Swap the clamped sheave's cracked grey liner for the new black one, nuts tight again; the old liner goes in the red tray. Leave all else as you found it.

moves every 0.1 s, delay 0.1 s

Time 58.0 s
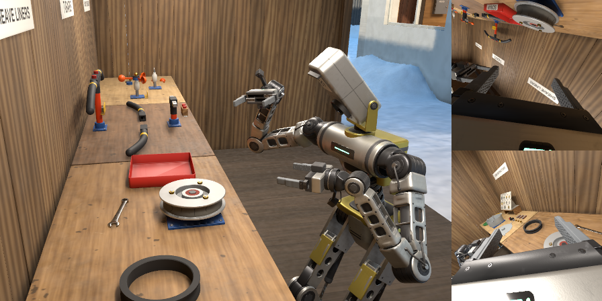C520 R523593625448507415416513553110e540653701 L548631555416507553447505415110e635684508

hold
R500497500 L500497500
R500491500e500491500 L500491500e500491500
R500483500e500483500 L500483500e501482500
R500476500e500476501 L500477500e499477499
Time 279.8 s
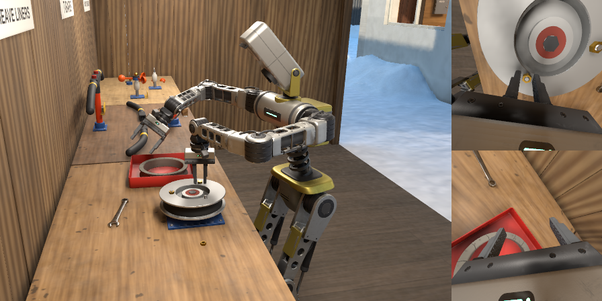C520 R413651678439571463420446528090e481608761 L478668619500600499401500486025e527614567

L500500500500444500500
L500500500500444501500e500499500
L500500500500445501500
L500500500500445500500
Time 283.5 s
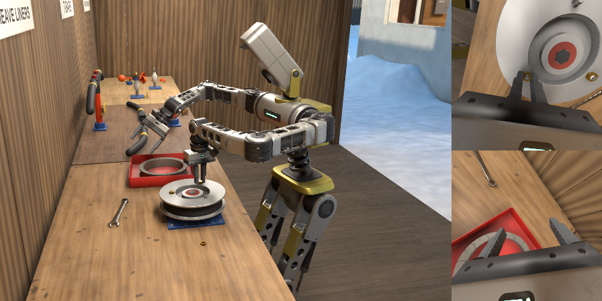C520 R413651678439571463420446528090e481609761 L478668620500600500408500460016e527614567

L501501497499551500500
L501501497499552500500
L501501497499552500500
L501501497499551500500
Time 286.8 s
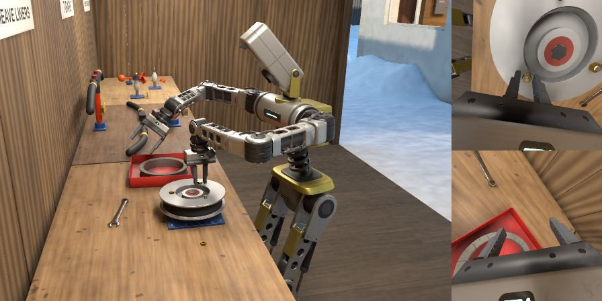C520 R413651678439571463420446528090e481609761 L479668620500600499409500459025e527615567

L500500500500448501500
L500500500500447500500
L499500500500447500500e500498500
L500500500500448500500
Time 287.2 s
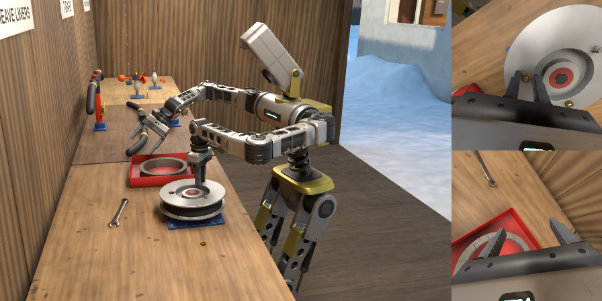C520 R413651678439571463420446528090e481609761 L479668619500600500465500406025e527616567

L500500500500452500500
L500500500500459500500
L500500500500476500500
L500500500500492500500
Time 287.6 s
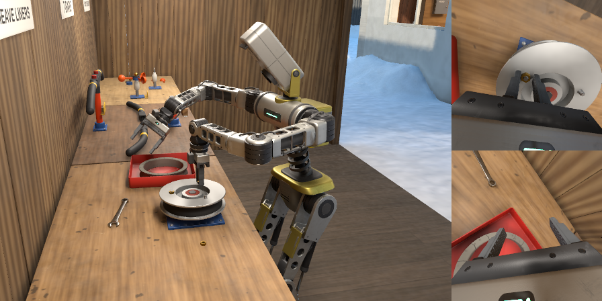C520 R413651678439571463420446528090e481609761 L478668620500600500535500406025e527616567

hold
L500500500500500500475
hold
hold
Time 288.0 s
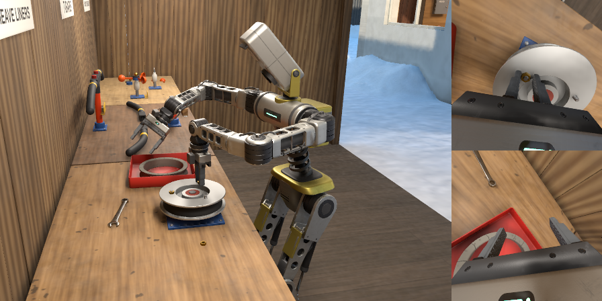C520 R413651678439571463420446528090e481609761 L478668620500600500542500409023e527616567

hold
hold
hold
L500500498499517500500
L500500498499535500500
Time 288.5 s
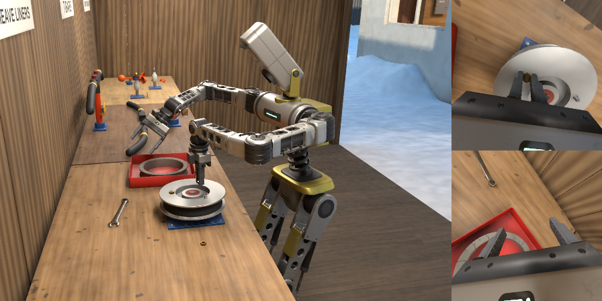C520 R413651678439571463420446528090e481609761 L478668620500600500539500408016e527616567

L500500498500545500500
L500500498500549500500
L500500498499550500500
L500500498499550500500
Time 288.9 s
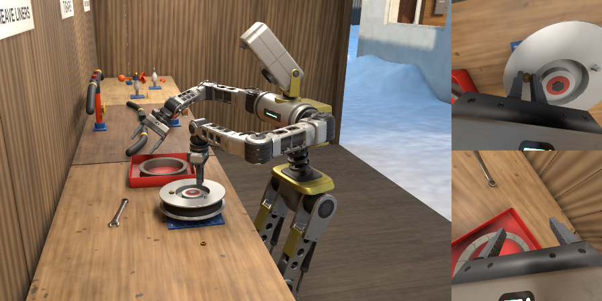C520 R413651678439571463420446528090e481609761 L478668620500600500473500404016e527615567

L500500499500550500500
L500500499500551500500
L501500499500551500500
L501500499500550500500
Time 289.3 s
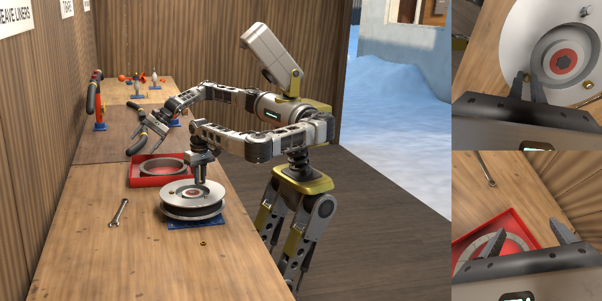C520 R413651678439571463420446528090e481609761 L478668620500600500414500449016e527614567

L501500499499549500500
L501500499499550500500
L501500499500550500500
L501500499500550500500
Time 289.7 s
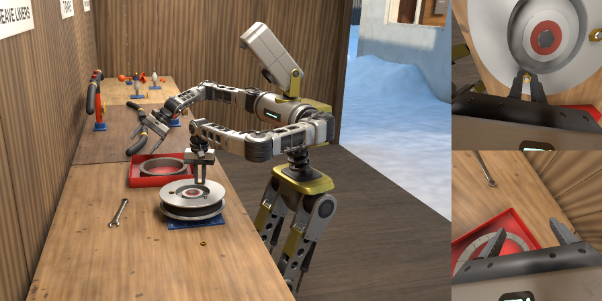C520 R413651678439571463420446528090e481609761 L478668620500600500402500521016e527614567

L501500499499550500500
L501500499499550500500
L501500499499550500500
L501500499500549500500
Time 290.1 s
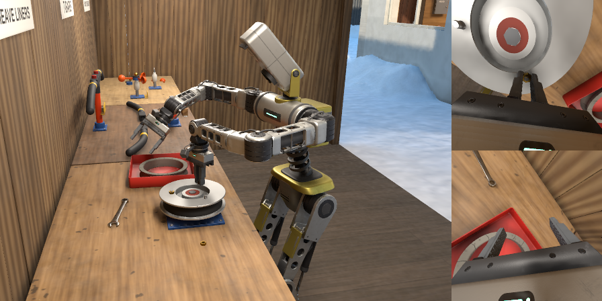C520 R413651678439571463420446528090e481609761 L478668620500600500442500582016e527613567

L501500499500546500500
L501500499499543500500
L501500498499537500500
L501500498499530500500
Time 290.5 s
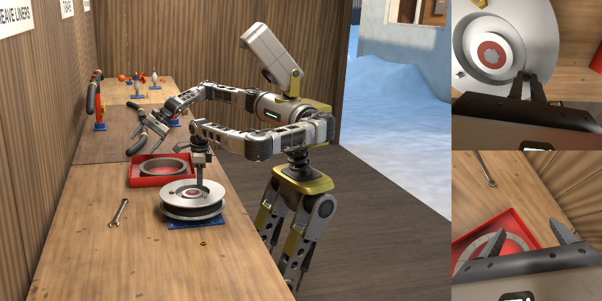C520 R413651678439571463420446528090e481609761 L478668620500600500506500600016e527613567

L501500498499524499500
L501500498499520499500
L501500498499516500500
L501501498500514500500
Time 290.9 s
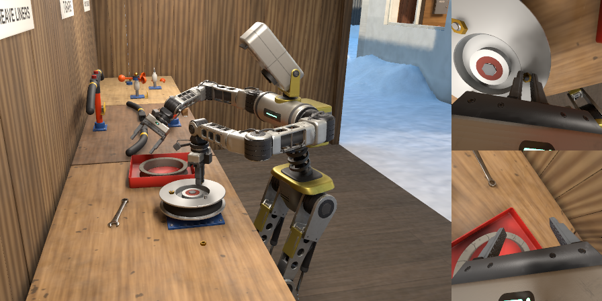C520 R413651678439571463420446528090e481609761 L478668620500600500538500593016e527613567

L501501498500511500500
L501501498499509500500
hold
hold
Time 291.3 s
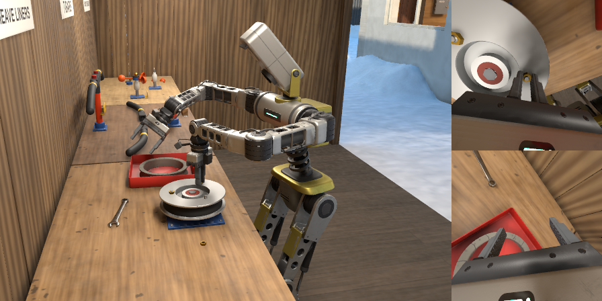C520 R413651678439571463420446528090e481609761 L478668620499600500550500587017e527613567

L500500500500500500500
hold
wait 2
L500500500500500500515
hold
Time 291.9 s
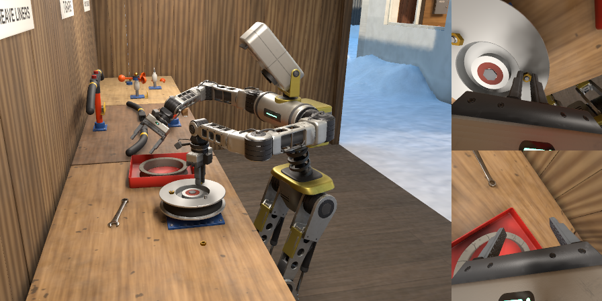C520 R413651678439571463420446528090e481609761 L478668620499600500550500587019e527613567

L500499500
L500491499499501500500
L501480497499499499500
L502479489500484499500
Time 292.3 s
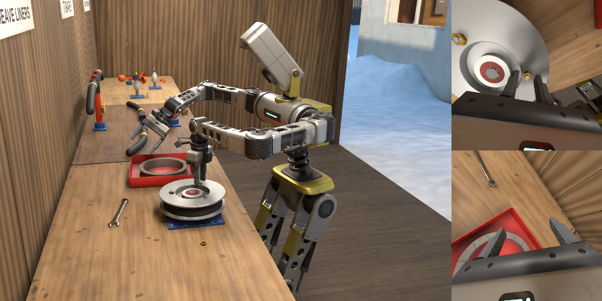C520 R413651678439571463420446528090e481609761 L478666619500600499550501586032e527612567

L501485477500465500500
L502493470500454500500
L503497468500451500500
L503499467500450500500
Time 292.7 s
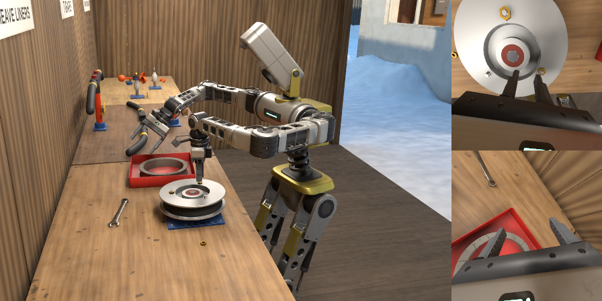C520 R413651678439571463420446528090e481609761 L479660609500600500499500600032e531609562

L502500467500449501500
L502500468500449500500
L503500468500450500500
L503500468499450500500
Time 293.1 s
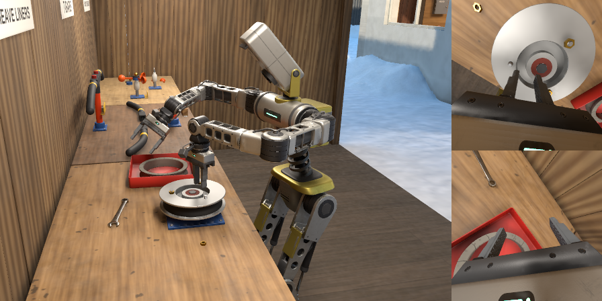C520 R413651678439571463420446528090e481609761 L480660595500600500430500572032e538609555

L503500468499450500500
L503500468500450500500
L503500467500449500500
L503500467500449500500e513496492
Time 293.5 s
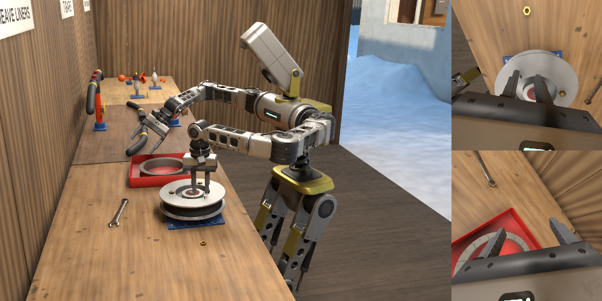C520 R413651678439571463420446528090e482609761 L481660581500600500400500504032e545609550

L502500468499450500500
L502499468499450500500
L503500468500450500500
L503501467500450501500
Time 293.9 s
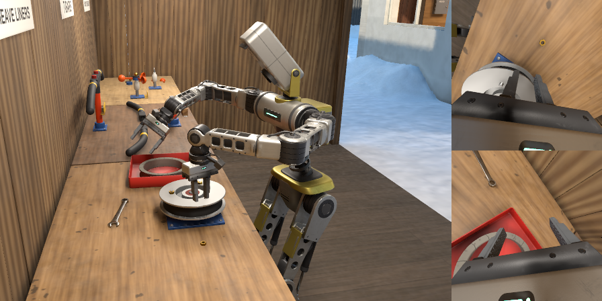C520 R413651678439571463420446528090e482609761 L482660567501600500425500434032e550608547

L503504468499450500500
L502515470499453500500
L502528474499458500500
L502537483500473500500
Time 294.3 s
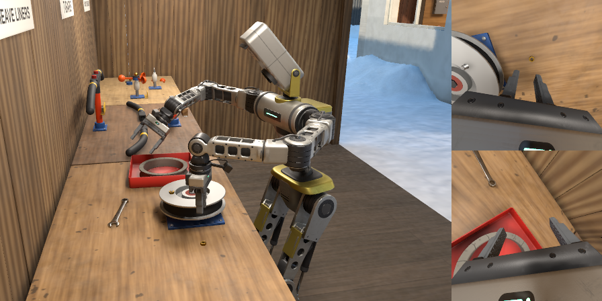C520 R413651678439571463420446528090e481609761 L483664553501600500488500401032e554610545

L501541493500489500500
L500534498
L500523500
L500512500
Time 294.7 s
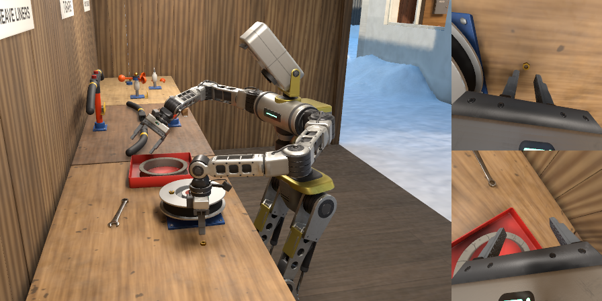C520 R413651678439571463420446528090e481609761 L483680550501600500506500400032e554617545

L500506500
hold
hold
hold
L501507501500499501500
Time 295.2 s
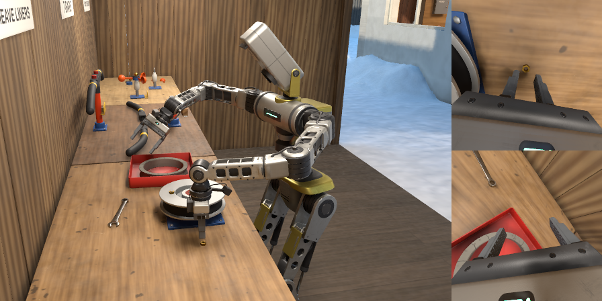C520 R413651678439571463420446528090e481609761 L483682550501600500505500400032e554618545

L501515502
L502518502500499501500
L501515501
L500512500
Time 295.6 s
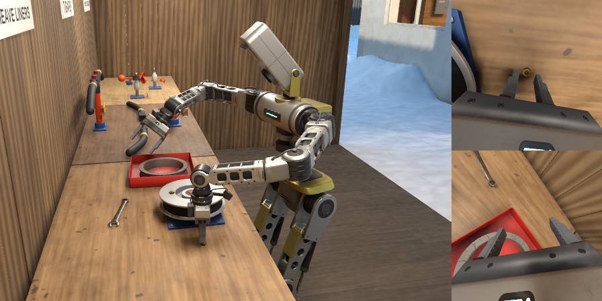C520 R413651678439571463420446528090e481609761 L483687550500600500506500400032e555620545

L500509500
L500505500
hold
hold
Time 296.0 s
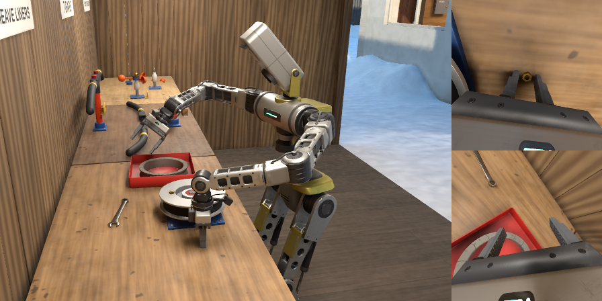C520 R413651678439571463420446528090e481609761 L484691550500600500507500400032e554622545

L500500500500500500476
hold
hold
hold
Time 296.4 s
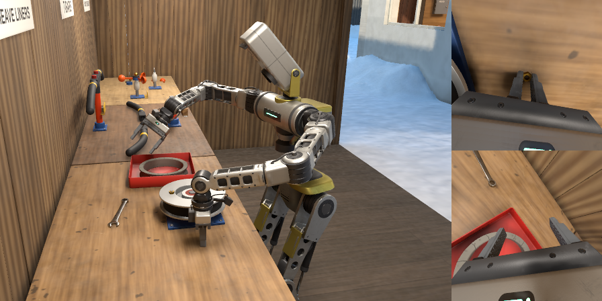C520 R413651678439571463420446528090e481609761 L484691550500600500507500400016e554622545

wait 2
L500487500
L500473500
L500461500
L500455501500499500500e501479497
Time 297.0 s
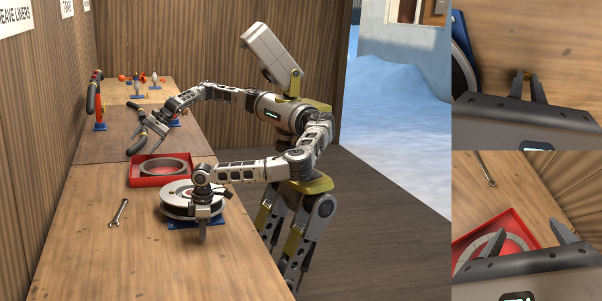C520 R413651678439571463420446528090e481609761 L484683550499600500507500400016e555620545

L500451503500496500500e500477498
L500453507501489500500e499479499
L500464517501474500500
L500477527500459499500
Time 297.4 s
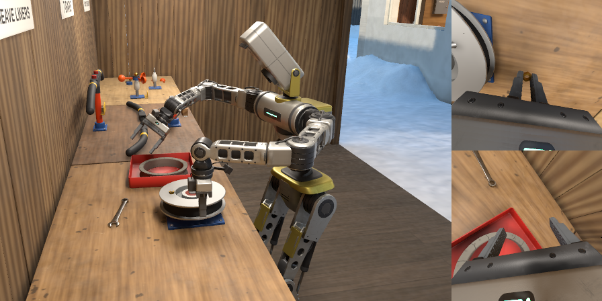C520 R413651678439571463420446528090e481608761 L484663553499600500520500402016e556611544

L500489532500452499500
L500497533501450500500
L500500532501449500500
L500501532500449500500
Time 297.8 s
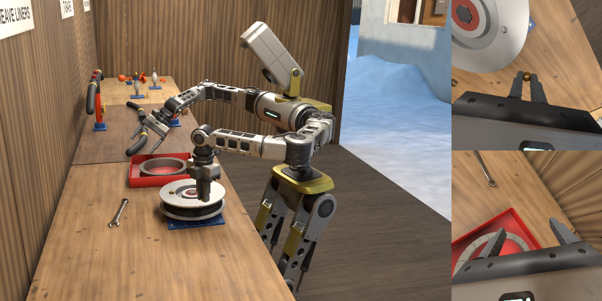C520 R413651678439571463420446528090e481608761 L484659566499600500579500439016e553608545

L500501532500449500500e491496505
L501501532501450500500
L500500530501453500500
L500500527501457500500
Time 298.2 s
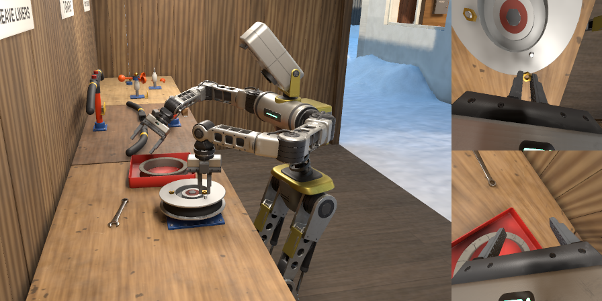C520 R413651678439571463420446528090e481609761 L484659580499600500600501509016e549607547

L500501520500468500500
L500501513500479500500
L500502506500489500500
L500502502
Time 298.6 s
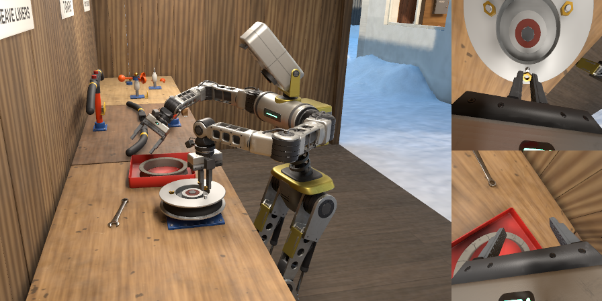C520 R413651678439571463420446528090e481609761 L484659588499600500587501550016e546607549

hold
hold
hold
L500502499
L501504499
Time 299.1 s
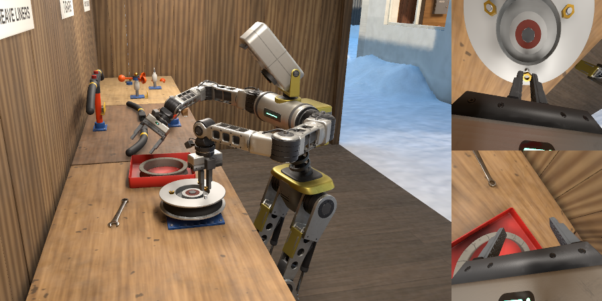C520 R413651678439571463420446528090e481609761 L484660588499600500586501551016e545608550

L502505499501499500500
L502505499
L501505499500500499500
L500505500
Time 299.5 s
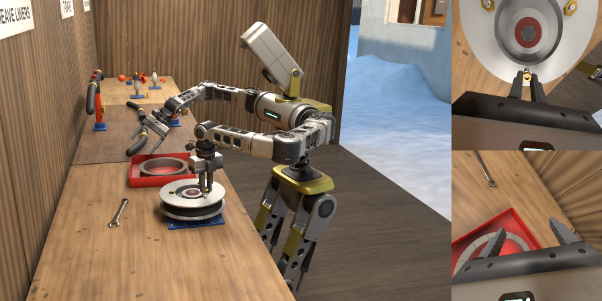C520 R413651678439571463420446528090e481609761 L485662588500600500586500551016e546609549

L500505500
L500505500
L500506500
L500506500
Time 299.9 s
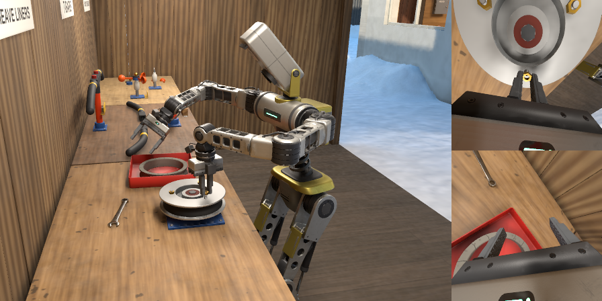C520 R413651678439571463420446528090e481609761 L485664588500600500586500551016e546610549

L500506500
L500505500
L500504500
L501502500
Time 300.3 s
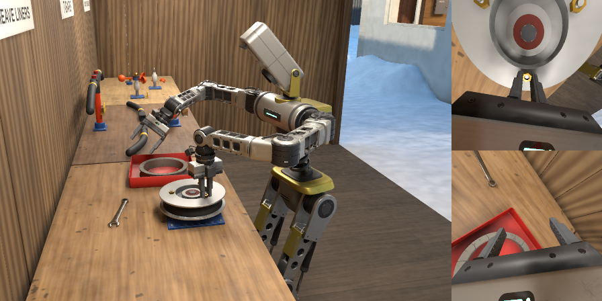C520 R413651678439571463420446528090e481609761 L485667588500600500586500551016e546611549

hold
hold
L501502500500518500500
L501502500500536500500
L501502500500547500500
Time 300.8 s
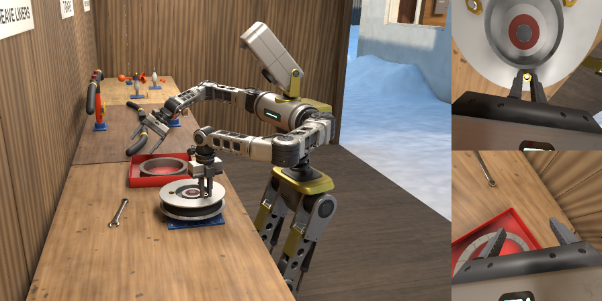C520 R413651678439571463420446528090e481609761 L485667588500600500594500535016e546611549

L501502500500552500500
L501502500500555500500
L502502500500556500500
L502502500500556500500e501498499
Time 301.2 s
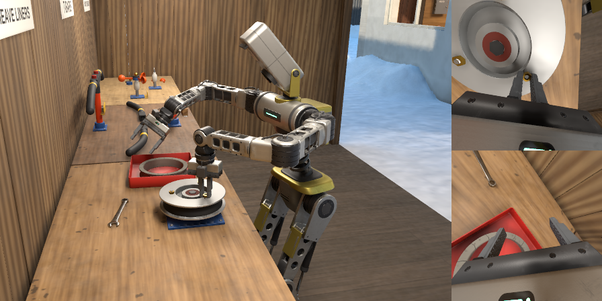C520 R413651678439571463420446528090e481609761 L485667588500600500591500459016e546611549

L502502500500556500500
L502502500500556500500
L502502500500556499500
L503502500500556499500
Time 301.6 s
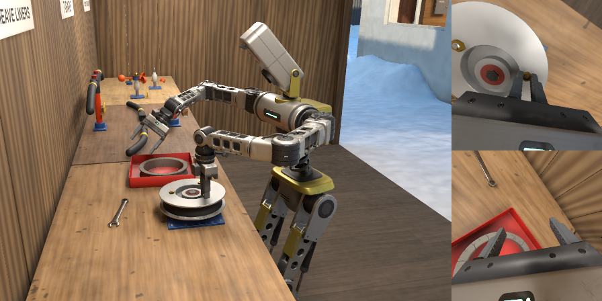C520 R413651678439571463420446528090e481609761 L484667588499600500532500405016e546611549

L503502499500555500500
L503502499500555499500
L503502499500556499500
L503502499500556499500e501497499
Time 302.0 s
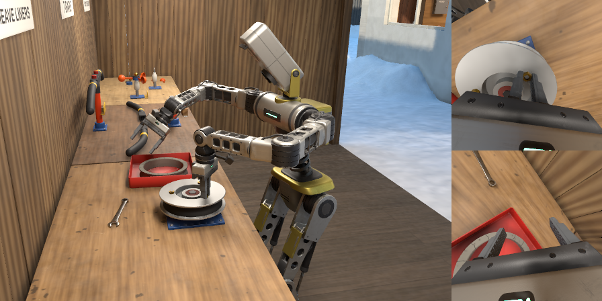C520 R413651678439571463420446528090e481609761 L484667588499600501452500412016e546611549

L503502498499556500500
L502502498499556500500
L502501498499555499500
L502501498499555499500
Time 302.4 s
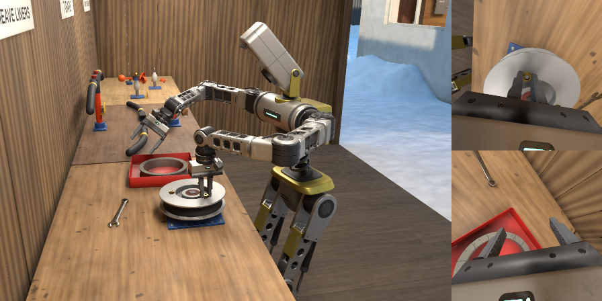C520 R413651678439571463420446528090e481609761 L485667588499600501403500477016e546611549

L502501498499556500500
L502501498499556500500
L501501498499555500500
L501501498499555500500
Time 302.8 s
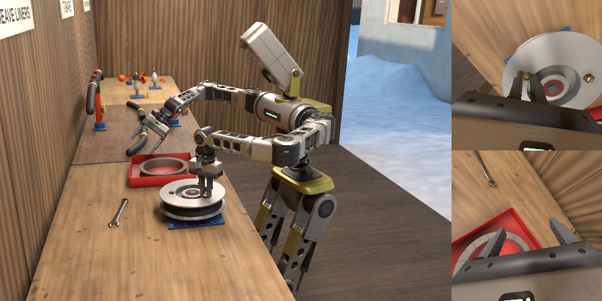C520 R413651678439571463420446528090e481609761 L485667588500600501417499556016e546611549

L501501498499556500500
L501501498499556500500
L501501498500555500500e501497499
L501501499500550500500
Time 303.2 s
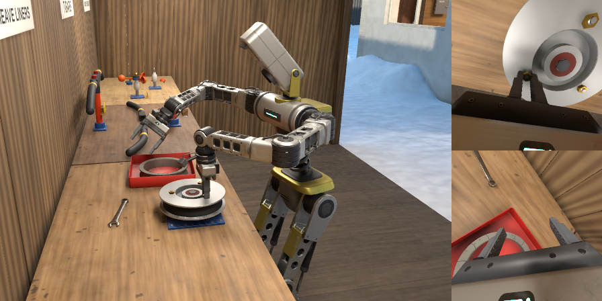C520 R413651678439571463420446528090e481609761 L485667588500600501486499599016e546612549

L500501499499541500510
L500501499500525500509
hold
hold
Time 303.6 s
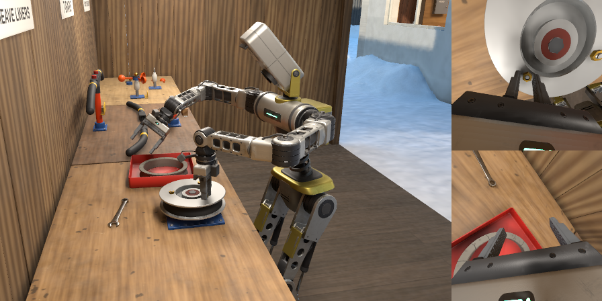C520 R413651678439571463420446528090e481609761 L485667588500600501535499594025e546611549

hold
hold
L500500500500483500500
L500500500500464500500
L500500500500453500500
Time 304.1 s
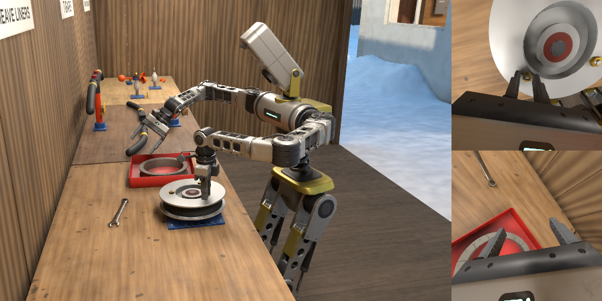C520 R413651678439571463420446528090e481609761 L485667588500600501518499598025e546611549

L500500500500448500500
L500500500500445500500
L500500500500444499500
L500500500500444499500e499497500
